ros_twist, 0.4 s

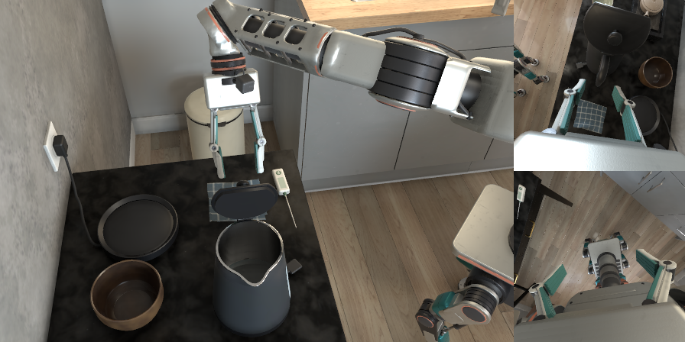R 343 9 1184, 0 0 -100, 0 -100 0, 144. L 614 569 996, -36 33 -87, 69 73 -1, 62. Camera 178 1083 1690, 42 -54 -73, -80 -60 -1

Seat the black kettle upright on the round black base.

right_twist: {linear: {x: 0.000, y: 0.000, z: 0.000}, angular: {x: 0.00, y: 0.00, z: 0.00}}
right_gripper: {position: 0.144}
left_twist: {linear: {x: 0.001, y: 0.001, z: -0.002}, angular: {x: 0.01, y: 0.00, z: 0.00}}
left_gripper: {position: 0.058}
